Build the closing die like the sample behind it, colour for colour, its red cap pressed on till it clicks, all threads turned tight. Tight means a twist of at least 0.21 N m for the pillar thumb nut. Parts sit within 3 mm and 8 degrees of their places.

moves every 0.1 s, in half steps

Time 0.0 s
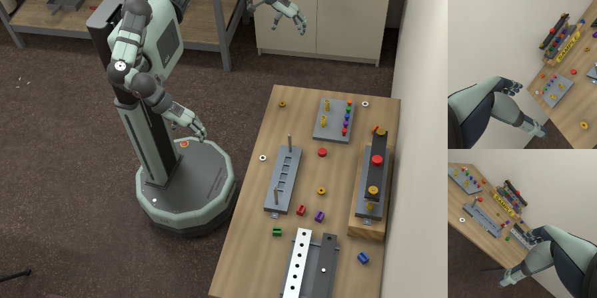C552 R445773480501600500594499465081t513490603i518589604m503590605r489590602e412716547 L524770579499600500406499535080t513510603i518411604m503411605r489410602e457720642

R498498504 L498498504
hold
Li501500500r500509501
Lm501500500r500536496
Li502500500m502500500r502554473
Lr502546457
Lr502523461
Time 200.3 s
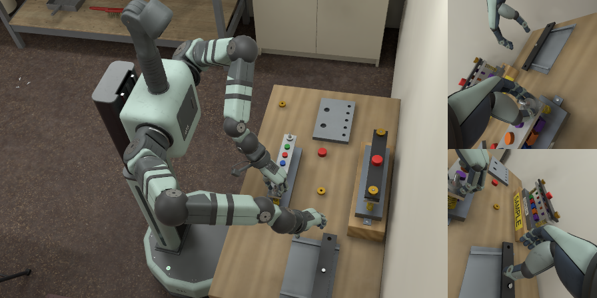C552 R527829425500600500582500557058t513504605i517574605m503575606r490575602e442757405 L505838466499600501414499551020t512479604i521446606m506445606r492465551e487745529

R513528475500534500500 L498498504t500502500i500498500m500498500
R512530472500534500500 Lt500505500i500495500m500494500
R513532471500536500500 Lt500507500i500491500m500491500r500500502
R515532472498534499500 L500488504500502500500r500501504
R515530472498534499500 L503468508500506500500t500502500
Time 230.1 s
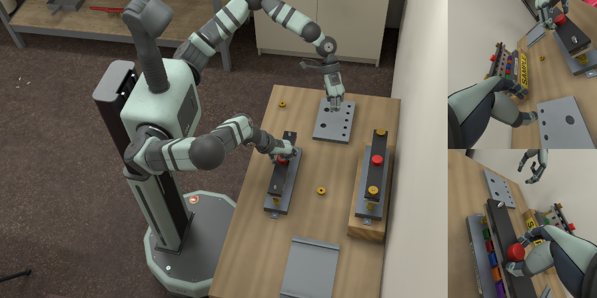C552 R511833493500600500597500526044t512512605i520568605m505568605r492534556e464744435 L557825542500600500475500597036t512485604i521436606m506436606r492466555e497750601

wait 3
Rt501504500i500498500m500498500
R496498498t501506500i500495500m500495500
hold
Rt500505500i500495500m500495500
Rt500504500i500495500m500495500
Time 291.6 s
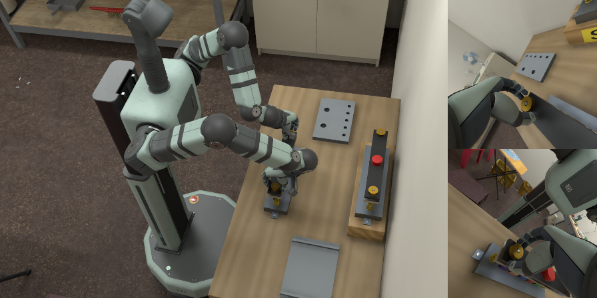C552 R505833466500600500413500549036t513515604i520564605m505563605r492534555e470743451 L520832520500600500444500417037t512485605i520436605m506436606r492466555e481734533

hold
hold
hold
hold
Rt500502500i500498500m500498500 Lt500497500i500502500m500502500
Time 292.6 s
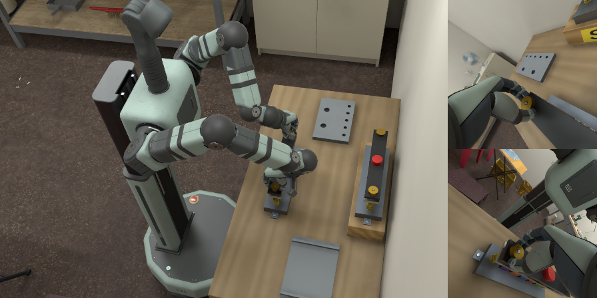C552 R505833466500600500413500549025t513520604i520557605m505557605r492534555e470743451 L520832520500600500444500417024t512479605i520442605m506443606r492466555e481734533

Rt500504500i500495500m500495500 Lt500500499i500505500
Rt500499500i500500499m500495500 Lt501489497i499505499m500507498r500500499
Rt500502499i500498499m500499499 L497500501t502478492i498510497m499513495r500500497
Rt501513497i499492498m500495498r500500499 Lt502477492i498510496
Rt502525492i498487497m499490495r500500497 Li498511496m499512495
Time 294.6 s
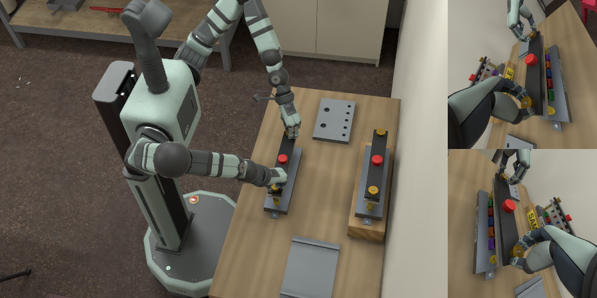C552 R505833466499600501592500539017t511523604i519554605m504552605r491536547e444734424 L519833520500600500469500595019t512476604i520444605m505445606r492464547e491734588

R498500504498588499500e536474566 L498498504500592500500t502479493i498511497m500512496
R498498504498586499500 L499498502500588500500m500512495
R497498505500584500500 L497498501501584498500i499512497
R499498506500586500500 L496498503501586498500
R499500506500588500500 L496498503500588500500
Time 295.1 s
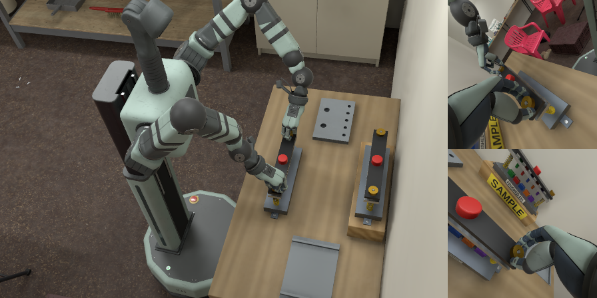C552 R505833465500600501591501459017t510523604i519554605m504552605r491536547e454726451 L520833520500600500550500587019t512476604i521444605m505445606r492464547e497739582

R499500506500594500500t508531487e534510608 L497498501502594501500
R497500505499602502500 L497500501502602501500
R498500504499608502500 L497500501500606500500
R498500504500610500500 L495500502500608500500
R497500505500590500500 L496500500503588499500
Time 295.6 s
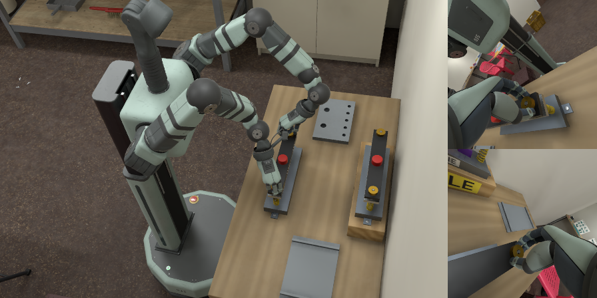C552 R504833465501600500518500402018t511523604i519554605m504552605r491536547e463731473 L520833520500600500600500508019t512477605i520445605m505445605r492464547e500743557

R498500504501546503500 L497498501502544501500t503477491
Lt503478492
R500500504500502500500 Lm499510496
R500500504500500500500 Lt503477491i498512496m499511495
Lt503474490i498513496m499513495
Lm500512495
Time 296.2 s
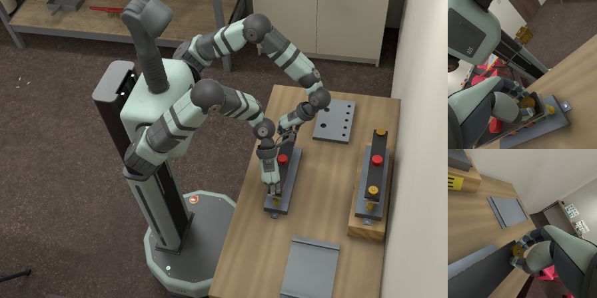C552 R504833465501600500506500400018t512523604i519554605m504552605r491536547e465734475 L520833520500600500600500498019t511477604i521445605m504445605r492464547e498743551

Lt503478493i498511497m500511496
Li497511496
Rt504518494i499490497m500493497 Lt502488497i498506498m500506498
R500500504502496501500t500502500i500499500m500499500 L497498501500498500500t500499500i500501500m500501500
Rt500499500i500501500m500501500 L497500501500496500500t500500499i501500500m500499500
R500500504499494502500 L497500501499496497500i501499500
R498502504499492502500t500500499i500501500m500501500 L497500501498494499500t500500499i500499500m500499500
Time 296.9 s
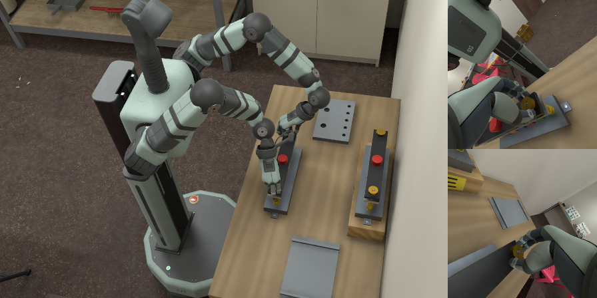C552 R504833465500600500510499400022t511521605i519556605m504554605r491536547e464734475 L519833520500600500600500500023t511479604i521444605m504444606r492464547e498743552

R498502504502490501500t500499500 L499498502500490500500i500498500m500499500
R499500502502470501500t500496500i500504500m500504500 L499498502500468500500t500503500i500496500m500495500
R501500503500432500500t501493500i500509500m500510500r500499504 L498498499500430500500t501507500i500493500m500491499r500501504
R500500504500406500500i500511499m501512499r501498505 L497498501500402500500i499494500
R498500504500398500500t501497500i501510499m501511499r501498506e477476441 L498498504500394500500t501504501m501496500r500501504e499490606
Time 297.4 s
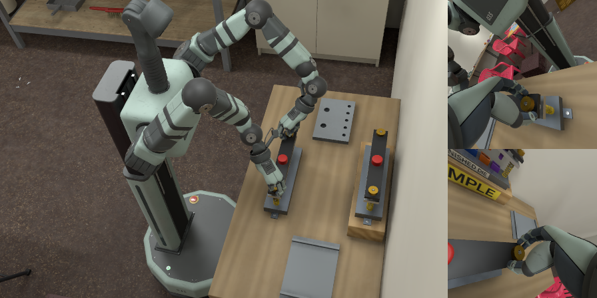C552 R505833466500600500561500420037t512515604i519565605m505564605r491534551e460729471 L520833520500600500583500556036t512485604i521437605m504436605r492465550e500741566

R497500501500400500500m501505499r500499505 L497498501498396499500t501501500r500501505
R499500497500406500500i501499500m501499500 L499498497498402499500t501499500
R500498496501410498500i500495501m500497501r500500502 L499498497500406500500m500501500r500501504
R500498496501414498500m500497501 L496498498500410500500r500500502
R497500496498418499500 L496498498500412500500
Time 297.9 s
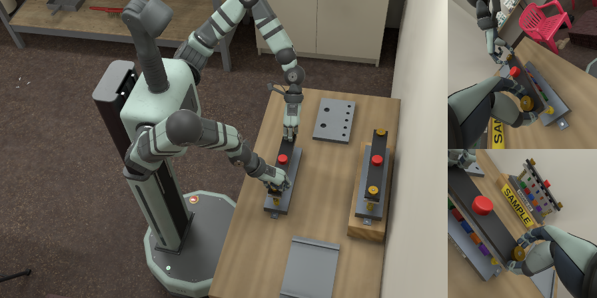C552 R505833466499600501600501494037t512515604i520564605m505564605r492534555e452727442 L519833520500600501507500600036t512485604i520436605m505436606r492466555e495738587

R498500499498414499500e463526406 L498498499500410500500
R499500502500406500500 L500498500498404499500
R497500501500406500500 L500498500498402499500
R495500502500410500500t500503500m500499500 L498498499500408500500e491476448
R490502506499414502500t500508499i501492499m500496499r500500499 L496498500500414500500
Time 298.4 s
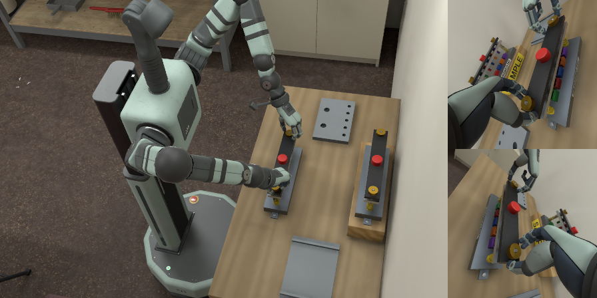C552 R507833465501600500572499570039t513516604i516570606m505563605r492534555e445736422 L520833520499600501427499569036t512485604i520436605m505436605r492466556e489731583

R486500511499416502500t501515497i502487498m500493498r500500497 L495498502498416499500
R481500515501416503500t501518495i503485498m500491497 L495496502498416499500e471474373
R476500517502430505500t500494501i505494500m501503501r500500501 L493496501498414499500
R468500517501458507500t499488502i507494500r500500503 L492496503498408499500
Ri508495500m501506502 L489496503500402500500
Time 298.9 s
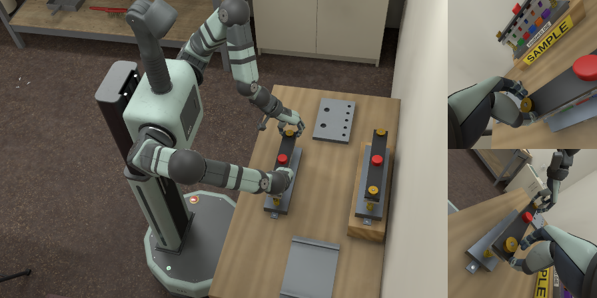C552 R510833465503600500529499596033t513519604i512567605m504562605r492534555e450739423 L521833520499600500400499493036t512485604i520436605m505436606r492466556e480725550

Ri509494500 L489494503500396500500
Ri510492499m500501500 L491496504498406499500
Rm501501500 L491498504499446497500
Ri502499500 L501500503500484500500
Ri499503501 L508504502499498502500
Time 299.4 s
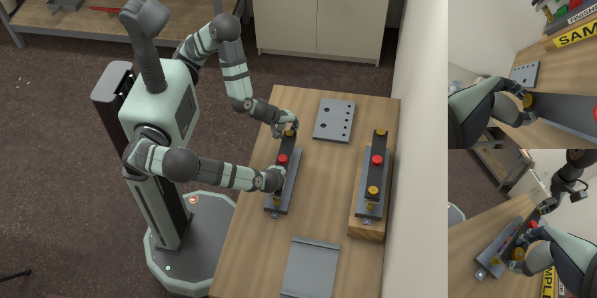C552 R504833467500600500526500597034t512515604i522561605m505564605r492534556e450739423 L519832520500600500418500442036t513485604i520436605m505436605r492466556e477730537

hold
hold
Ri499502500
Ri499502500
hold
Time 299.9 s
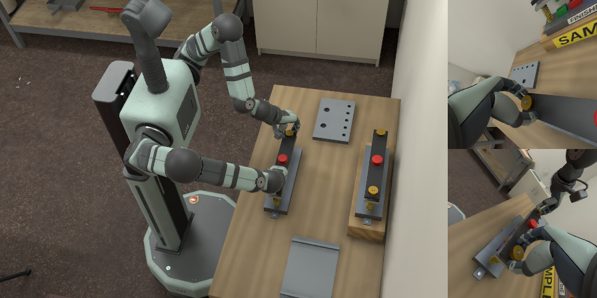C552 R505833466500600500525500597036t512515604i520564605m505564605r492534556e451739423 L519833520500600500418500442036t513485604i520436605m505436605r492466556e478730537

hold
hold
L501500503
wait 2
L498500504i500501500m500501500
Rt500504500i500496500m500496500 Lt500496500i500505500m500505500
Rt500505500i500495500m500495500 Li500506500
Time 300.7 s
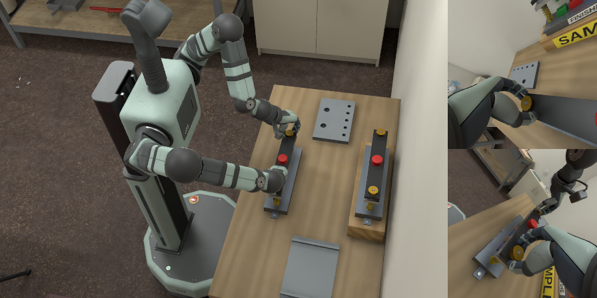C552 R505833466500600500525500597035t512516604i520563605m505563605r492534556e451739423 L520833520500600500418500442034t513485604i520437605m505438605r492466556e478730537

Lt500496500i500506500m500505500
Rt500504500i500495500m500495500 Lt500496500i500506500m500506500
Rt500499500i500495500m500495500 Lt500496500i500506500m500505500
Ri500495500 Li500501500m500506500
Ri500495500m500495500 Lt500496500m500500499
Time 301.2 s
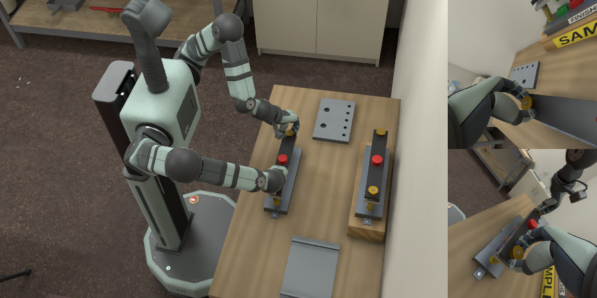C552 R505833467500600500525500597026t512518604i520557605m505555605r492534556e451739423 L520833520500600500418500442023t513479604i521444606m505444606r492466556e478730537

Ri500494500m500495500 Lt500493498i499506498m500505498
Ri500494500 Lt501483495i498512497m500509496r500500498
Ri500494500m500501500 Lt502480493i498514496m500512495
Rt500504499i500498499m500498499 Lr500500497
Rt501516497i499493497m500493497r500500498 Lt502479493i498513496m499512495
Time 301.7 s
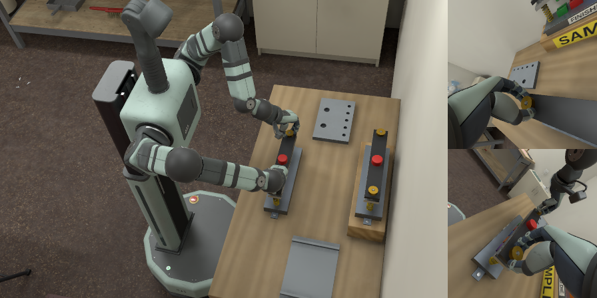C552 R505833467500600501525500597023t513517604i520553606m505553605r492534556e451739423 L520833520500600500418500442020t513477604i521445606m506445605r492466554e478730537

Rt502527492i498488495m499487495 Lr500500498
R498502499498502499500t503531489i497484494m499485493r500500497 Lt502478492i498514495r500500498
R498500499498530499500 L497498501500530500500r500500498
R499500497498572499500t503530489i497484494m500484493r500500498 L497498501500574500500r500500498
R500502496498596499500r500500498 L497498501500598500500i497513496r500500498
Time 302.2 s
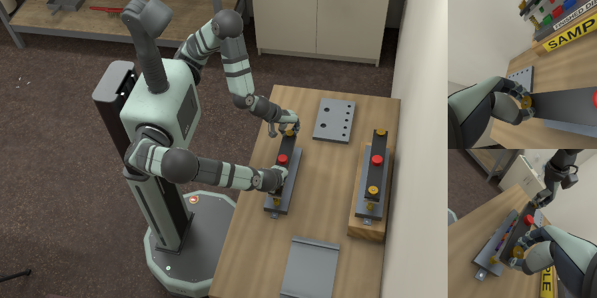C552 R505833467500600500549500587019t513521604i520552605m505552605r492534552e447738422 L520833520499600500406500466018t513477604i522446605m504446605r492466550e478727541

R500502496499602502500r500500498 L496498503500602500500t502478492i496514496m500512495r500500498e533486598
R498502495499596502500 L496498503498596499500t502475490i496516494m500514494r500499498
R497502494498588499500m497483492r500500498 L496498503498588499500t502473489i496518493m500515493
R496502495498584499500e525474560 L496498503501582498500r500499499
R496500495500584500500e536476577 L498498504501582498500r500499499e529530618
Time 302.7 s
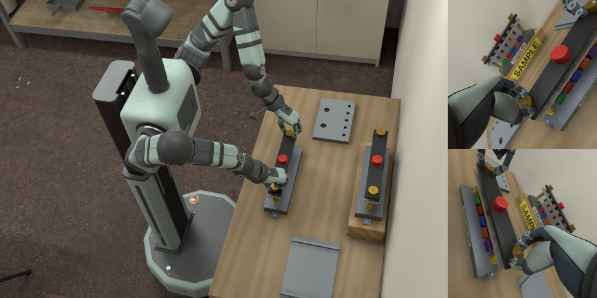C552 R505833466499600500598501519019t512520604i521551605m506552605r492534550e447730432 L519833520500600500414500551018t513476604i520445606m503446605r492465548e487728571

R493500496500584500500t504530488r500501498 L498498504502586501500e519530598
R492500498500586500500 L498498504502588501500
R491500500500588500500 L498496504500590500500
R491500500500570500500 L498498504500594500500
R491500500500536500500t505530488r500501499 L497498501501598498500
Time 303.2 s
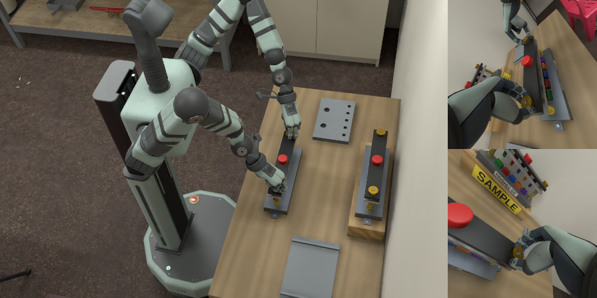C552 R505833465500600500584500446019t510521604i521551605m506553606r492535548e456725461 L520833520500600500481500598018t515476604i520444606m503446605r492464547e492736589

L497498501503602499500t499474489i498520493
Rt509529489m498482491 L496498500502604501500
L495498502502582501500
L496496503500540500500t497474489i496518493m502514494
hold
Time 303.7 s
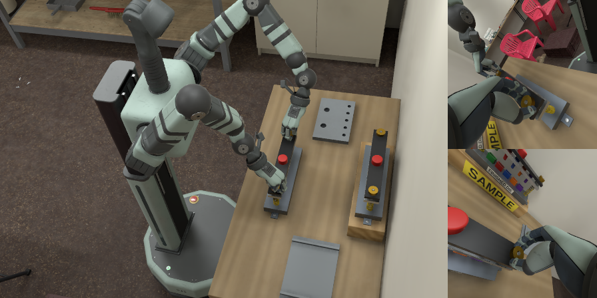C552 R505833465500600500582500443019t510521604i521551605m506553605r492536547e456726463 L520833520500600500552500586017t516476604i522445606m503447605r492464547e498740580

hold
hold
Rt509530488m498482491r500501500 L496498503t496474489
hold
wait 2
R490502502499530502500 L498498504502528501500
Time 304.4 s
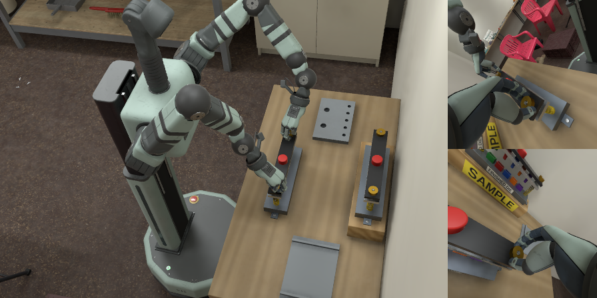C552 R505833465500600500580500440019t512521604i521551605m508553605r492537547e456726463 L520833520500600499555501583018t515476604i520445605m505445606r492464547e498740580

R490502502501554503500 L496498503503554499500
R490502502502540501500 L496498503503540499500
R490502502 Lt495474489
hold
Rt509530488m496481491
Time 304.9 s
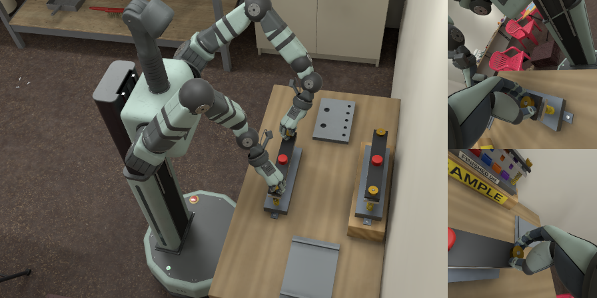C552 R505833465501600500565500424019t512521604i521551605m508553605r492537547e458727469 L520833520500600500573500569018t515476604i520446605m505446606r492464547e499740574

hold
L499498502
Ri496483493m501485492 Lt494473488i498516494
Rm502487493
R495502502501506503500 L499498502500506500500
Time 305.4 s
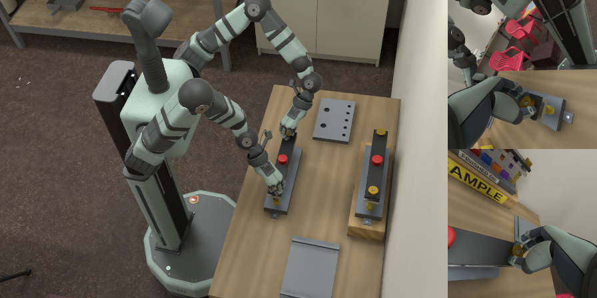C552 R504833465500600500564500424016t515522604i523552605m503550605r492537547e458727469 L520833520500600500573500568018t515476604i521446605m505445606r492464547e499741574

R494502503501530503500t505528488 L497498501500530500500
R494502503501552503500 L497498501502552501500t493473488
R494502503502540501500i493481492 L497498501502538501500
L497498501501514498500
L497498501501504498500
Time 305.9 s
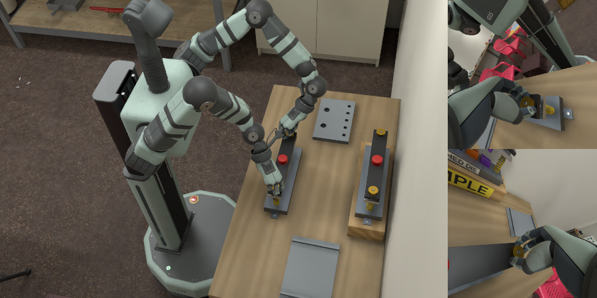C552 R505833465501600500543500410016t512523604i522553606m502551605r492537547e460729473 L520833520500600500588500547018t515476604i521446605m505445606r492464547e500742567

R491502500499502502500i495482493m502485493
Lt492473488
hold
hold
R491502500501532503500 L498498499501530498500
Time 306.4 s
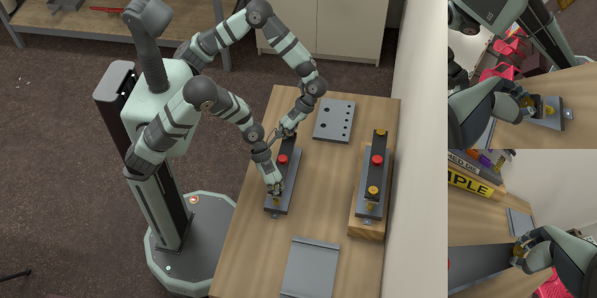C552 R505833465501600500540499408016t512523604i522553606m502551605r492537547e460729473 L520833520500600500589500545018t515476604i521446605m505445606r492464547e500742567

R490502502501556503500 L498498499501554498500
R490502502502540501500 L498498499500540500500t491474488i497515495m500516492
R490502502504516502500i495480492m503484492 L499498497
L499498497501504498500
hold
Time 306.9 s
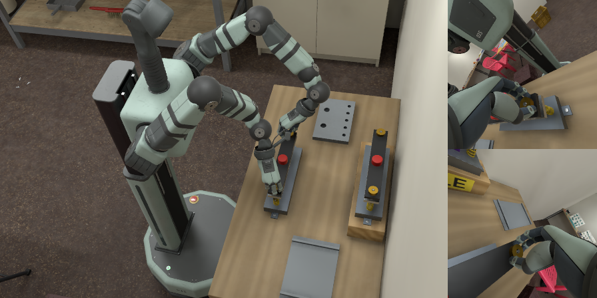C552 R504833465500600500518500402016t514523604i526552606m507552605r492537547e463732475 L520833520500600500597500523017t516476604i521448605m505445606r492464547e500743559

Rt506527489i491479491 Lt488474488i497512495
hold
Ri489478489m497484492
R498502504
Rt504521493i489480491m498488495 Lt494480492i498509497m500513495
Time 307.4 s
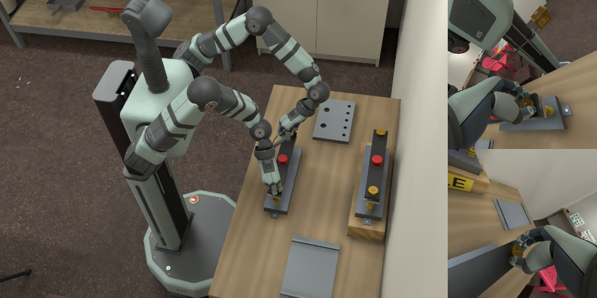C552 R504833465500600500517500402017t513523604i524552606m506552605r492537547e463732475 L520833520499600500597500523017t515476604i521448605m505444606r492464547e500743559

R496502503502498501500t502507498i498494498m500496498 Lt496493498i499503499m500505498
R495502504502496501500t502500500i504499500m501500500 Lt500501500i499500500m500501500
R499502506502496501500 Li500499500m501499500
R503504506502494501500t500501500i504499499m501502500 Lt499501500
R504504505502490501500t500500499i501499499 Li500499500m500499500
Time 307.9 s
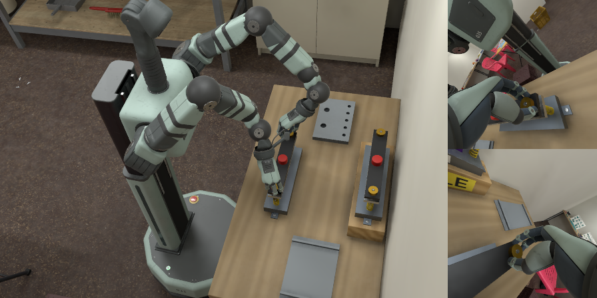C552 R504833465500600500521500402020t514520604i528553605m507553605r492537547e463732475 L520833520500600500597500522021t517478604i521446605m505442606r492464547e500743559

R503504504503482499500t500498499i499503499m501504499r500499502 L499496497t498503500i500498500m500497500
R501502503501450498500t499495500i499508500m500508500r500498504 L499480497t497507500i500493500m500494499r500501502
R501502503500418500500t499491501i495513500m500512500r500498505e481478463 L498464499t496509500i500490500m501493499r500501504
R499502502502404501500t499494501i493514500m498512500r500498505 L496460500t497506500i499490499m501496499r500502505
R497502501502402501500t499497500i493511499r500499504 L496464500t498502500i499496500r500501505
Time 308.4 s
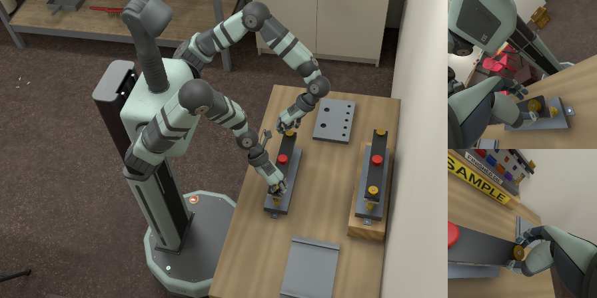C552 R504834465499600500574501433039t514513605i522566605m506564604r492534552e458727468 L520826520500600500597500522038t513486604i521435605m505436605r492466551e498740561

R496500498501404498500t498499500i496501500m498506500r500500503 L498478499i499500500r500501504
R498500499501410498500t499501500i499497501m498504501r500500502 Lr500500503
R500500500501442498500t499502500m499501501
R500498500501478498500t500502500m500496500 Li500501500
Rm501495500 L496498503
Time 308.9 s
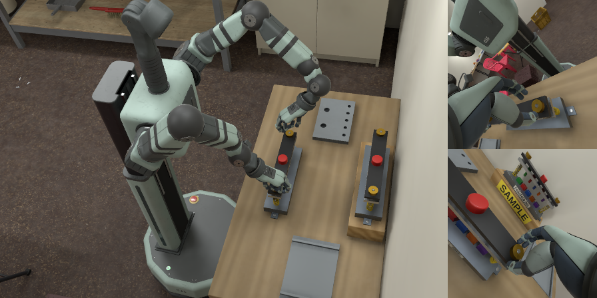C552 R505834465500600501598500480039t513514604i520565606m505567605r492534555e453726447 L520824520500600500597500523037t513486604i520436605m505436605r492466555e497739562

Rt500504500i500498500m501499500
Rt501510498i500494499m500497499r500500499
Rt500499500i500499500m500499500r500500501
Rt500497500m500498500
Ri500502500r500500501
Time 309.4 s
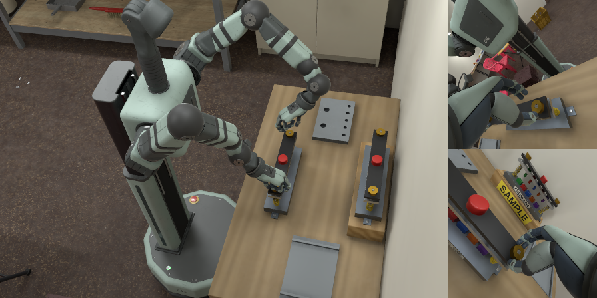C552 R505834465500600501598500480034t513516604i520562605m505564605r492534556e453726447 L520824520500600500597500523037t513486604i520436605m505436605r492466555e497739562

R497500501
hold
hold
R497500501 L496498500
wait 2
R497500501
hold
Rt500503500i500497500m500498500
Rt500505500i500495500m500496500
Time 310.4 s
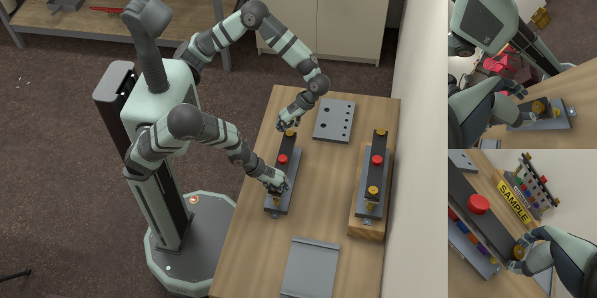C552 R504834466500600500598500480036t513515604i520563605m505563605r492534556e453726447 L519824520500600500597500523037t513486604i520436605m505436605r492466555e497738562

hold
Rt500504500i500495500m500495500
R496500500499500502500t500502500i500498500m500499500
Rt501514497i499493498m500493498r500500498
Rt502525492i499487496m500488495
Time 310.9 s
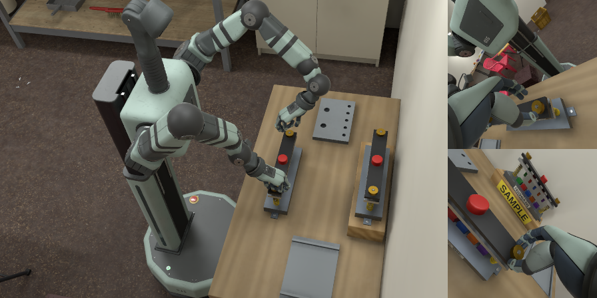C552 R505834465500600500598500480031t513518605i520561606m505562606r492534555e453726447 L520824520500600500597500523037t513486604i520436605m505436605r492466555e497738562

Rt503531488i498484495m499485494r500500497
R496500500500510500500
R496500500500536500500r500500498
R494500499500548500500r500500498
R495500497498532499500t504526490r500500498
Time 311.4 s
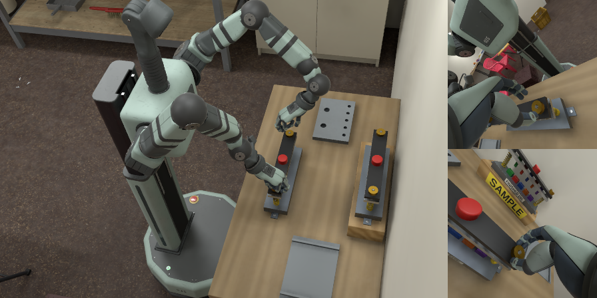C552 R505834466500600500592500460026t510523603i520560605m506564605r492534552e455725456 L520824520500600500597500523037t513486604i520436605m505436605r492466555e497738562

hold
Rm499482494r500500498
Rt507528489i499489497m499479493r500500498
hold
hold
